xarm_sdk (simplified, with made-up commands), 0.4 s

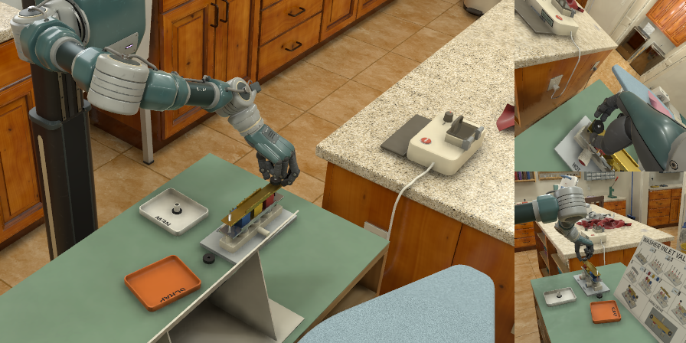R 539 74 962, 3 2 -100, 96 27 3, 29, tips 15 25 124, 24 69 126, 7 69 125, -10 40 66, -21 39 59. Base. Camera 1312 -1154 2045, -45 67 -59, 81 59 5
arm.set_servo_cartesian([538.9, 73.8, 961.8, 178.0, -0.6, 105.8])
arm.set_gripper_position(258)
arm.move_thumb(15.3, 24.7, 124.0)
arm.move_index(24.1, 68.7, 125.7)
arm.move_middle(6.5, 68.9, 124.9)
arm.move_ring(-10.1, 40.0, 65.8)
arm.move_little(-21.4, 39.0, 59.4)
base.move(0.0, 0.0, 0.0)

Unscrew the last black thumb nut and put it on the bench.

arm.set_servo_cartesian([540.7, 75.1, 960.2, 177.9, -0.3, 49.6])
arm.set_gripper_position(256)
arm.move_thumb(15.7, 25.7, 123.9)
arm.move_index(24.1, 68.6, 125.7)
arm.move_middle(6.5, 69.0, 124.8)
arm.move_ring(-10.2, 40.1, 65.5)
arm.move_little(-21.1, 39.1, 59.4)
base.move(0.1, 0.1, 0.0)
